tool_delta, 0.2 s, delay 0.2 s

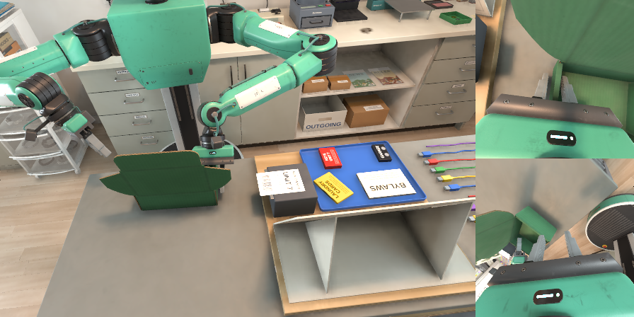R -410 529 574, 45 89 -12, -67 42 62, 41. L -95 621 499, 0 82 -57, -100 -3 -4, 26. Base. Camera 659, -4 71 70, 100 5 0

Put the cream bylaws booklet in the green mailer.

R499499501499499501500 L506502457502492502504 B500500500
